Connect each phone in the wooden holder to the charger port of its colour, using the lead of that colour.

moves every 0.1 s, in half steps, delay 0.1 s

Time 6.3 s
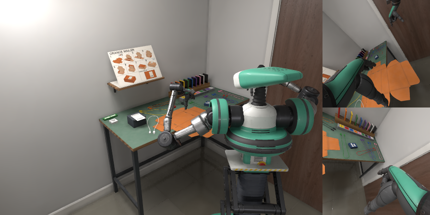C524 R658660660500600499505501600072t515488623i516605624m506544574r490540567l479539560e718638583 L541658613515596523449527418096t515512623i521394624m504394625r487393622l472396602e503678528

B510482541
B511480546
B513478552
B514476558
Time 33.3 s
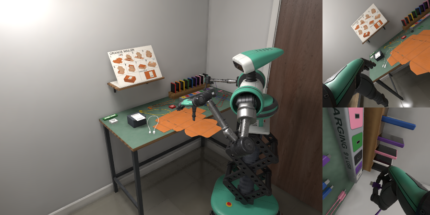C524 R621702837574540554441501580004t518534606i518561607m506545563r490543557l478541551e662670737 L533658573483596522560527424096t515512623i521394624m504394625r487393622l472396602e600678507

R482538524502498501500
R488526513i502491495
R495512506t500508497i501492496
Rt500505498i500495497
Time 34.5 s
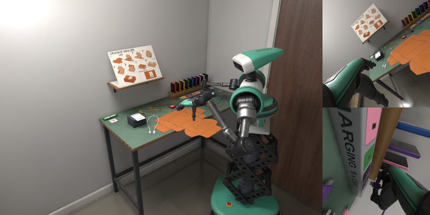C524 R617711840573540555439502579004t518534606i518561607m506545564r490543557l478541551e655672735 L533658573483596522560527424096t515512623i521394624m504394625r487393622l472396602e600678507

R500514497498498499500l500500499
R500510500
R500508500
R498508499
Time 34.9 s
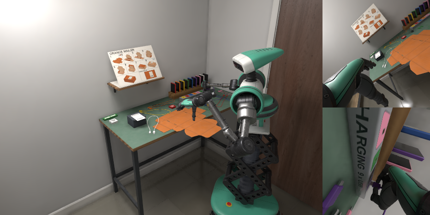C524 R617714840573540556438503578004t518534606i518561607m506545563r490543556l478541551e655673735 L533658573483596522560527424096t515512623i521394624m504394625r487393622l472396602e600678507

R498506499
R502506501i501493497
Rt501508497i502492496
R500504500t501509496i502491495
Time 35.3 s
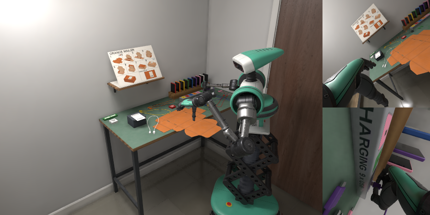C524 R617714840572540556438503578004t517534606i518561608m506545563r490543556l478541551e654673735 L533658572483596522560527425096t515512623i521394624m504394625r487393622l472396602e600678507

R497504498t501510495i502489494
R500504500t502512494
R503502502t502513494i502487493
R503502502
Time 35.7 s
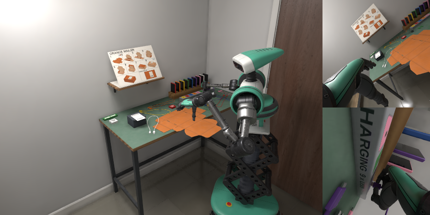C524 R617714840572540556438503578004t517534606i518561607m506545563r490543556l478541551e654673735 L533658572483596522560527425096t515512623i521394624m504394625r487393622l472396602e600678507

R500502500
hold
R502502501
hold
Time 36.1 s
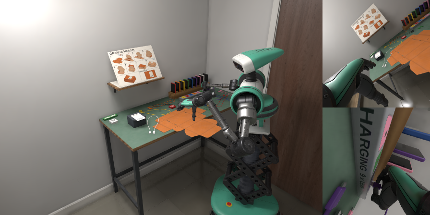C524 R617714840572540556438503578004t517534606i518561608m506545563r490543556l478541551e654673735 L533658572483596522560527424096t515512623i521394624m504394625r487393622l472396602e600678507

hold
R502502501502500501500t503518490i504483490
R502502501503500502500t503519489i504482489
R502504501505500504500i504482488
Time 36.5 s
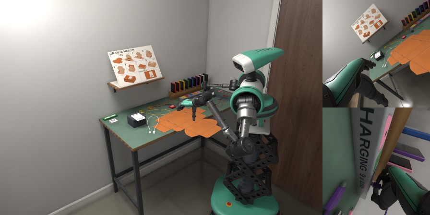C524 R617714840572540556438502578004t517534606i518561608m506545563r490543556l478541551e655673735 L533658572483596522560527424096t515512623i521394624m504394625r487393622l472396602e600678507

R502506501505500504500
hold
hold
R502512501t504522486i504479485
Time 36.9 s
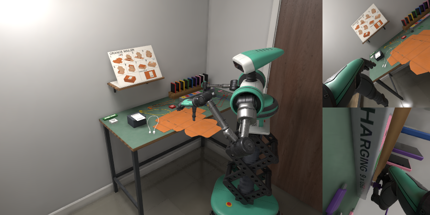C524 R617714840571540557438499578003t517534606i518561608m506545563r490543556l478541551e655674735 L533658572483596522560527425096t515512623i521394624m504394625r487393622l472396602e600678507

R503516500t505526483i506476483
R501522498i505476482
R501528498i505475481
R503526500t506526482i506475481
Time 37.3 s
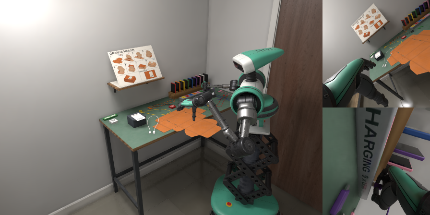C524 R617717839571540557438498578003t516535606i518561608m506545563r490543556l478541551e654675734 L533658572483596522560527425096t515512623i521394624m504394625r487393622l472396602e600678507

R503522500
hold
hold
hold
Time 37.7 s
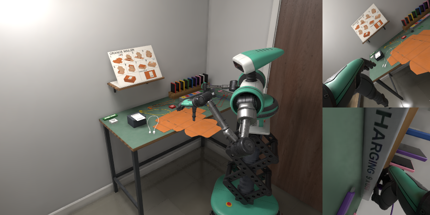C524 R617718839571540557438498578003t516535606i518562608m506545563r490543556l478541551e654675734 L533658572483596522560528425096t515512623i521394624m504394625r487393622l472396602e600678507

R500508500t505520488i505480487
R500502500t502507496i502492496
R500500500t500499500i500501500
R500494500t500499500
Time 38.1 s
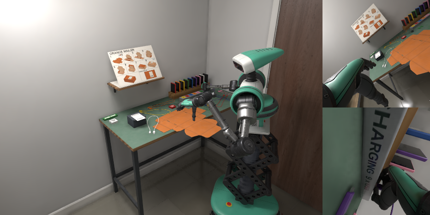C524 R617717839571541557438499578003t516534606i518561608m506545563r490543556l478541551e655675734 L533658572483596522560527424096t515512623i521394624m504394625r487393622l472396602e600678507

R503476500t500498500i500502500
R503458500t502503499i501496498m500499511r500498510l501498509
R503456502t502511495i502489495m500499509r500498507l501498507
R505466504t502514493i502486493m500500503r500500503l501500503e511482508
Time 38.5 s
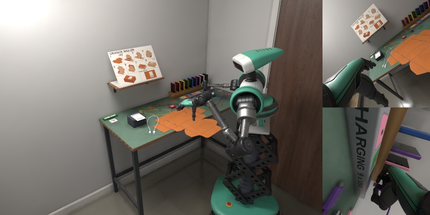C524 R617711839571540557438499578003t517534606i519561607m506543570r490541563l479539557e658673735 L533658573483596522560527424096t515512623i521394624m504394625r487393622l472396602e600678507

R503484502i502488494m500500497r500500497l500500498
Rr500500497l501500498
R500504500m500500497r500500497l500500498
R500504500m500500497l500501498
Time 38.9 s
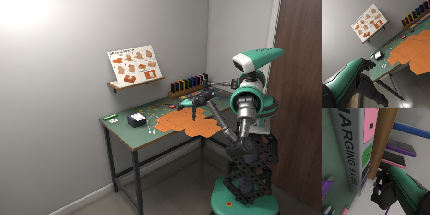C524 R618709840571540557438499578003t517534606i519561608m506544567r490541560l479540555e658671736 L533658573483596522560527424096t515512623i521394624m504394625r487393622l472396602e600678507

R500504500
R500506500m500501497r500501498l500501498
R500508500
R500510500
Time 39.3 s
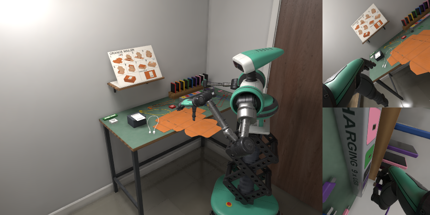C524 R618710840571540557438499578003t517534606i519561608m506545563r490542557l478541552e658672736 L533658573483596522560527424096t515512623i521394624m504394625r487393622l472396602e600678507

R500510500r499501498l500501499
R500510500
R500510500
R500510500
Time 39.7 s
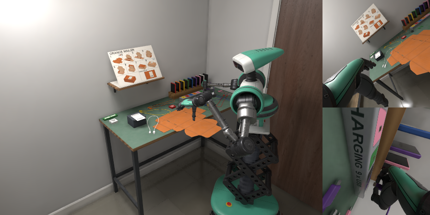C524 R618713840571540557438499578003t517535606i519561608m506545563r490543556l478542551e657672735 L533658573483596522560527424096t515512623i521394624m504394625r487393622l472396602e600678507

hold
R500502500
hold
hold
R501504498506506499500t502511494i501490495
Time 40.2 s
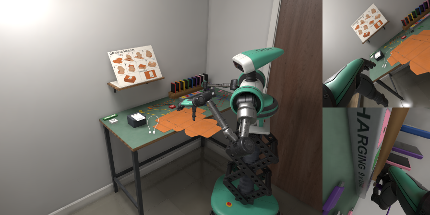C524 R618714840571540557438499578003t517535606i519561608m506545563r489543556l478542551e656673735 L533658573483596522560527424096t515512623i521394624m504394625r487393622l472396602e600678507

R501508498508510499500t502509495i501491496
R498510499506508499500t501508496i500492497
R498508499i501493497
R500506500t501507496
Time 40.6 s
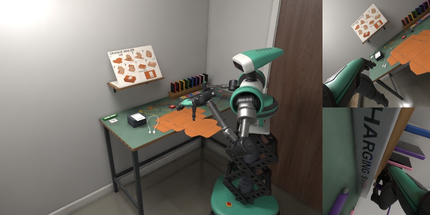C524 R618715840574538555442496581004t517534606i518561608m506545563r489543556l478542551e652674734 L533658573483596522560527424096t515512623i521394624m504394625r487393622l472396602e600678507

R502506501i501494497
R500506500
R500508500
R502504501t500506497
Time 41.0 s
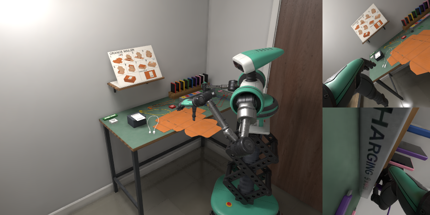C524 R618717840574538555442496581003t517534606i518561608m506545563r489543556l478542551e651674734 L533658572483596522560527424096t515512623i521394624m504394625r487393622l472396602e600678507

Rt500507497
R500502500t501508496i502493497
R498502499t501509495i502491496
Rt502511494i502490495
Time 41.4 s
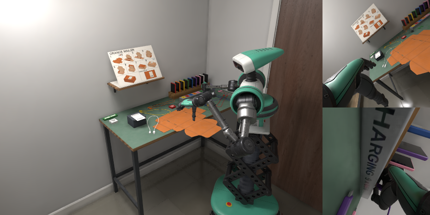C524 R618717840574538555442496581003t517535606i519561608m506545563r489543556l478542551e651674734 L533658572483596522560527424096t515512623i521394624m504394625r487393622l472396602e600678507

R502502501t502512494i502489495
Rt502513493i502488494
R500502500
hold
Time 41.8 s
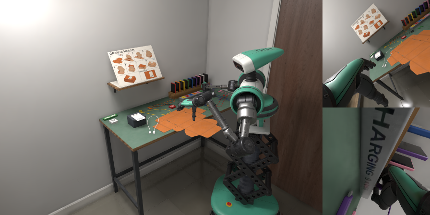C524 R618717840574538555442496581003t517535606i520561608m506545563r489543556l478542551e651674734 L533658572483596522560527424096t515512623i521394624m504394625r487393622l472396602e600678507

hold
hold
Rt503519489i502481489r500500501
R500504497498500503500t505525483i504476483
